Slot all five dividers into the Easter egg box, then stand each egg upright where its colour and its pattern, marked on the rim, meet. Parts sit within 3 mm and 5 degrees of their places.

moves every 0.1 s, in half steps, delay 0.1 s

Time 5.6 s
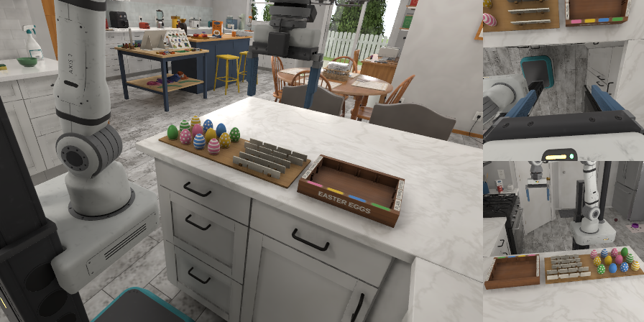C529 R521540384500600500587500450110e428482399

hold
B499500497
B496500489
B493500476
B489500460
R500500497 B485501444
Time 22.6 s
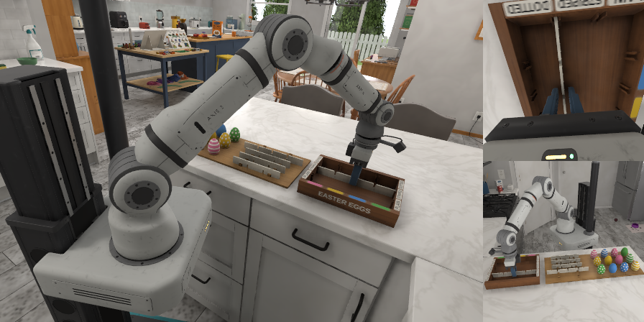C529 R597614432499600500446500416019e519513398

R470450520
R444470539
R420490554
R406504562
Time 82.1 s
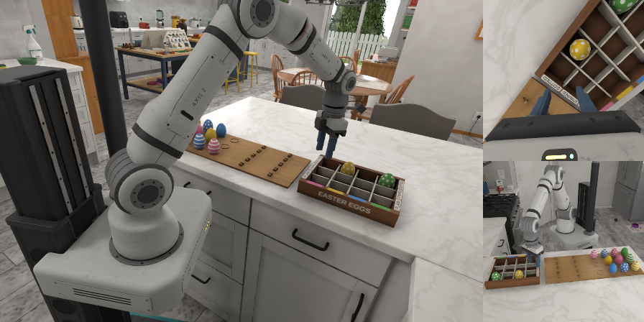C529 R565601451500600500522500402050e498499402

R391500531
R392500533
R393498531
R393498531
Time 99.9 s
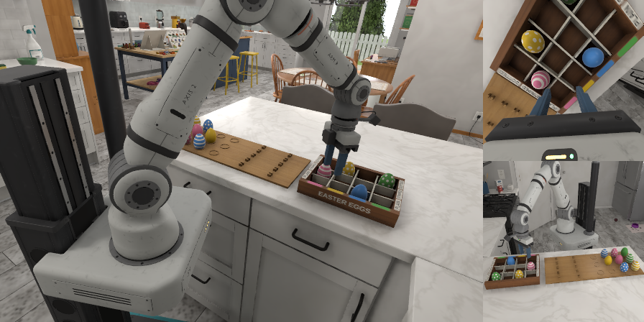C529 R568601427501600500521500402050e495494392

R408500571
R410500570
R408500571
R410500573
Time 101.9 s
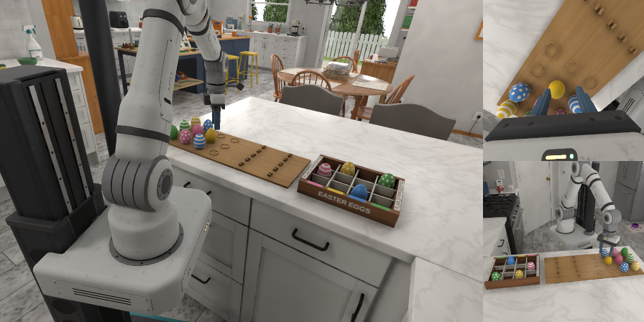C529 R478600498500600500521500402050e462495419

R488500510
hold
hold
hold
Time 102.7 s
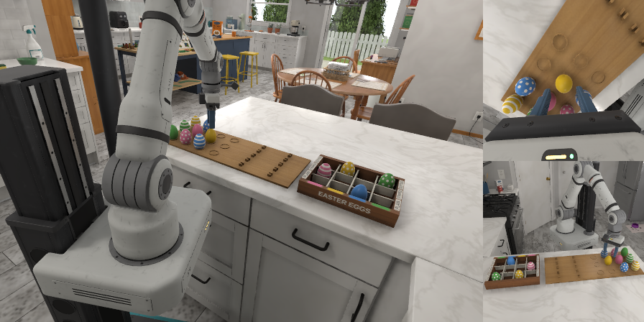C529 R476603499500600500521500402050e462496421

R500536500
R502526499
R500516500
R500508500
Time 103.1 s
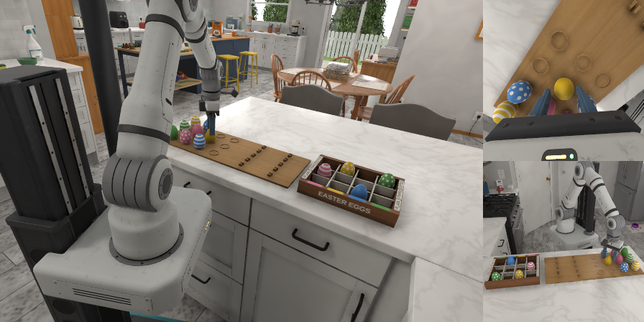C529 R476609499500600500521500402050e462498423

hold
hold
R500498500500498500484
hold
R500500500500500500500
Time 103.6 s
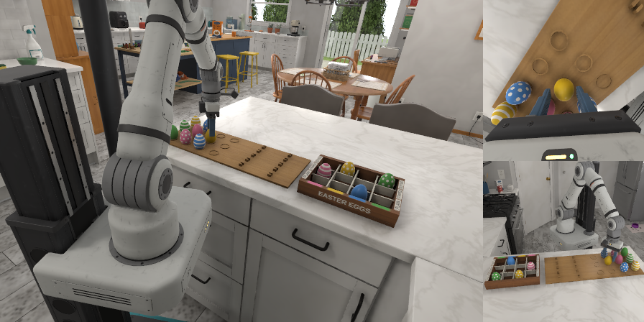C529 R476609499500600500522500402044e462498423

hold
hold
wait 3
R500484500
R503468497
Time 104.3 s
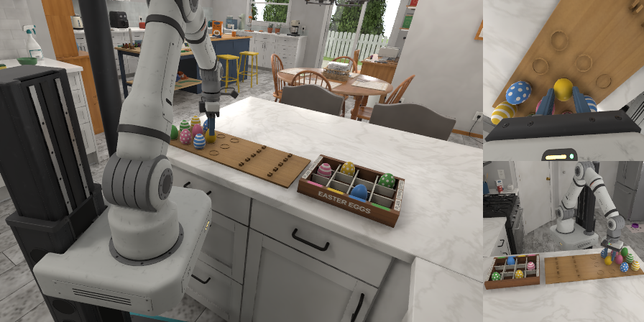C529 R476609499500600500522500402035e462497423

R518454485
R538456468
R562468449
R580484436
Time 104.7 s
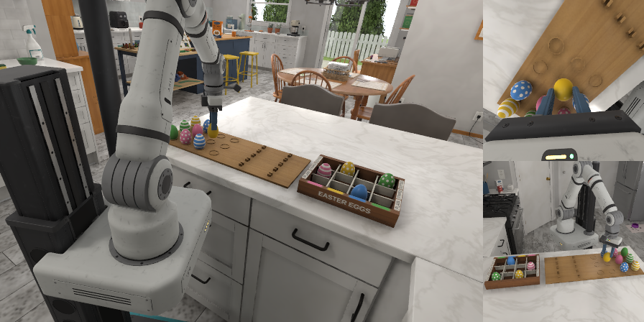C529 R481601495500600500522500402035e464493416

R587494430
R589496429
R586496428
R586496428
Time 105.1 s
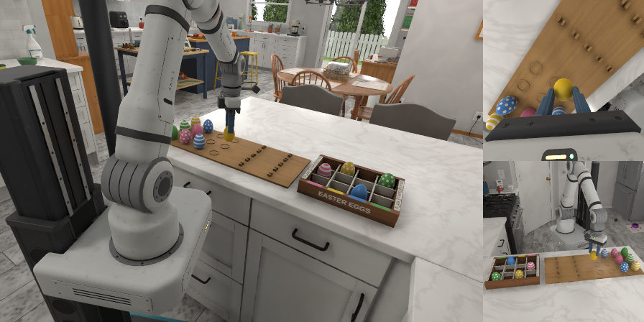C529 R499599481500600500522500402035e469490407

R587496430
R587498430
R587496430
R587496430
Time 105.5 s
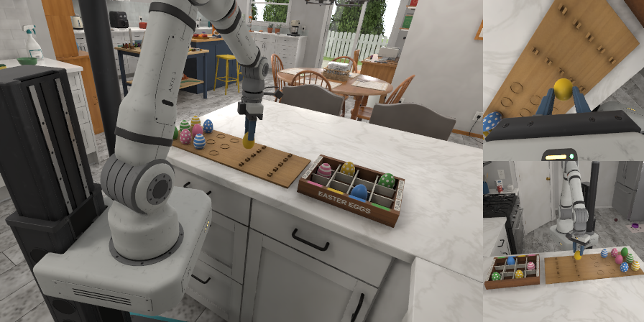C529 R517599466499600500522500402035e474489401

R586496428
R586496428
R587496430
R587496430
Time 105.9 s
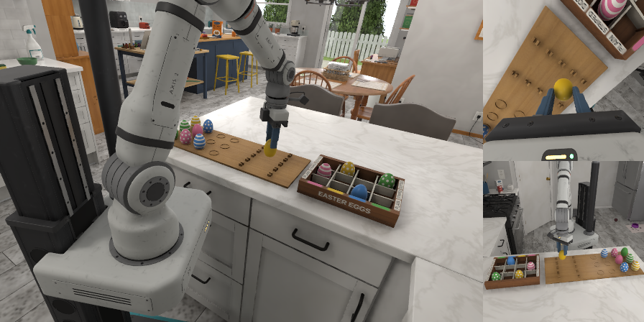C529 R535598452500600500522500402035e480489396

R587498430
R587498430
R587498430
R589498431
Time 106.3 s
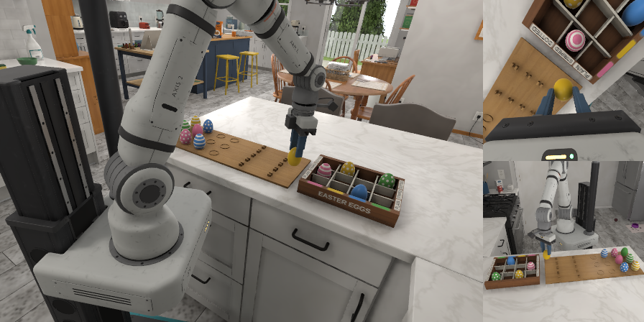C529 R553597438500600500522500402035e488491392

R586498431
R583500434
R574500441
R560500453
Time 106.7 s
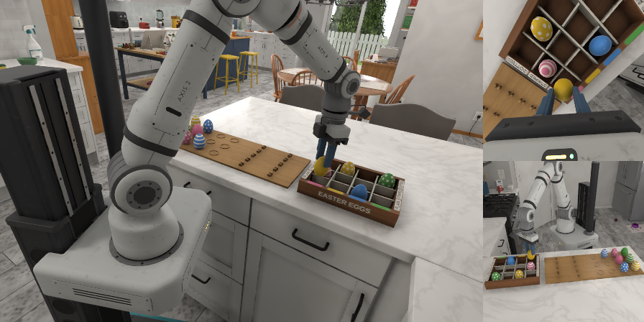C529 R572597422500600500522500402035e497494389

R540500467
R525500480
R512500490
hold
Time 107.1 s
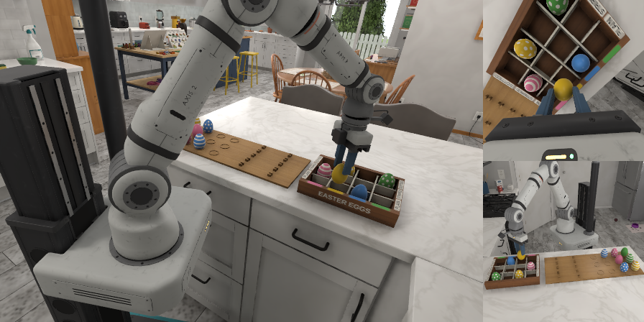C529 R578597417500600500522500402035e501496387

hold
hold
hold
R500518500
R500536500
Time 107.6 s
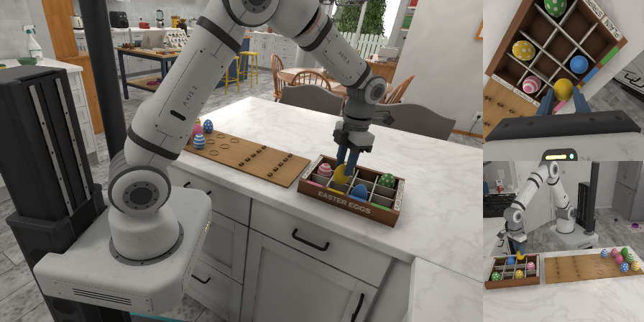C529 R578598417500600500522500402035e501496388

R500546500
R500542500
R498532501
R500522500
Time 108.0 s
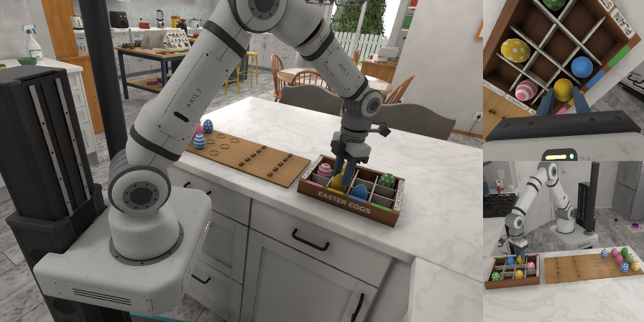C529 R579608417500600500522500402035e505499389

R500512500
R499506498500500500515
hold
hold
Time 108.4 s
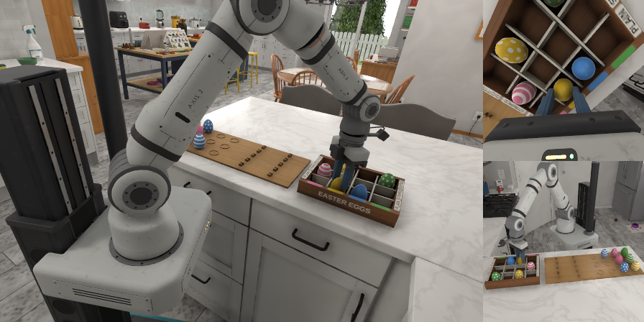C529 R578609417500600500522500402048e505499389

hold
hold
hold
R500480500
R497462503
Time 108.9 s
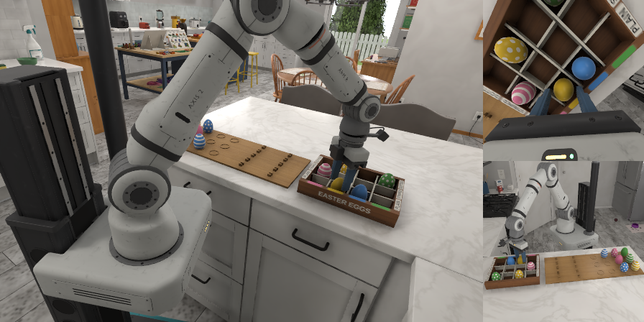C529 R578608417500600500522500402050e505499389

R482456513
R462464524
R435480538
R417492548
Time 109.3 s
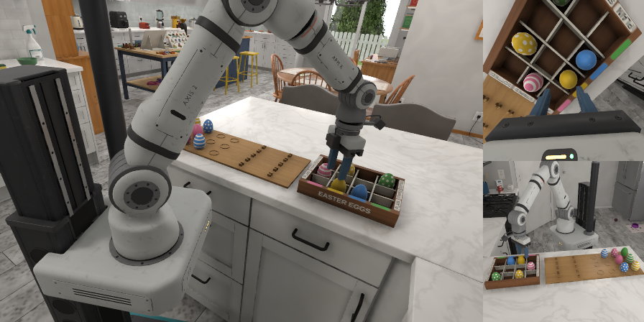C529 R569601423500600500522500402050e498494389

R405498555
R405498558
R402500558
R402500558
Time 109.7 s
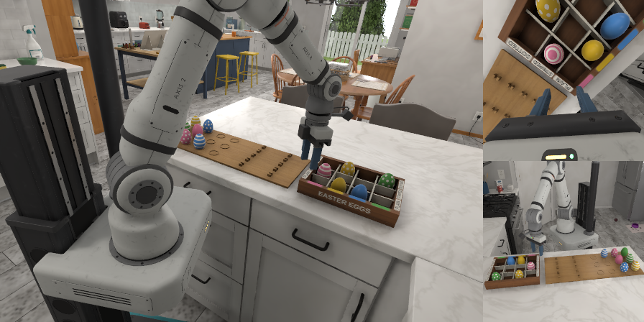C529 R552601433501600500522499402050e487490391

R402500558
R405498558
R404500559
R402500558
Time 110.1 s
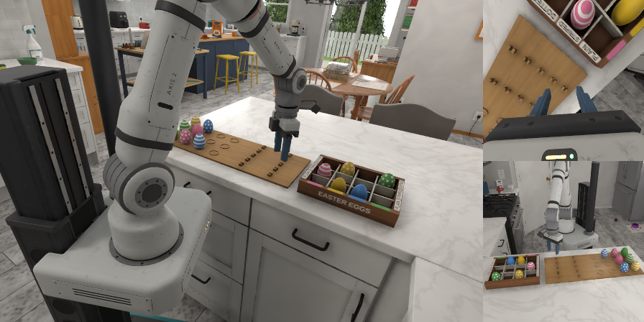C529 R530601447501600500522499402050e477487393

R402500558
R405498558
R404498559
R404500559
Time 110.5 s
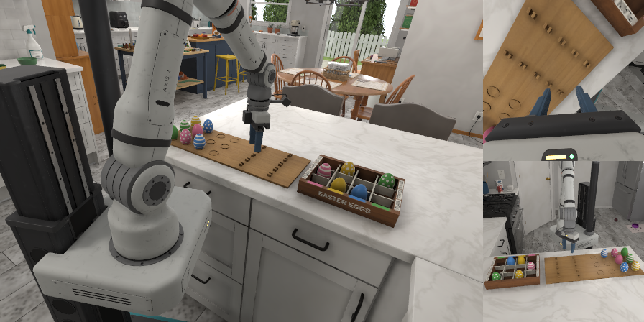C529 R512600457501600499522499402050e470486395

R404500559
R404500559
R404500559
R404500559
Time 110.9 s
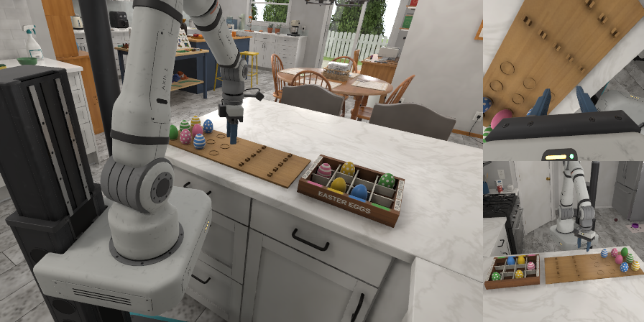C529 R492600469501600499522499402050e464486399

R406500560
R410498557
R422498550
R435500541
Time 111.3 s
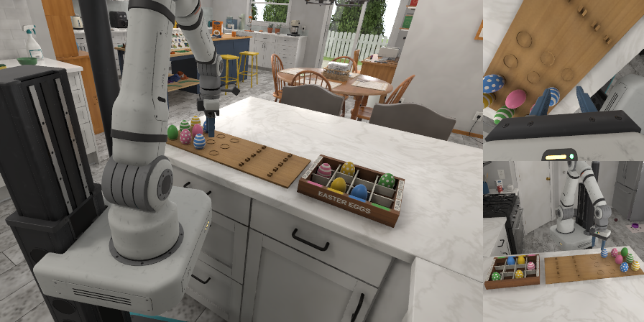C529 R472600481500600499522499402050e459488405

R455500530
R471500519
R486500509
hold
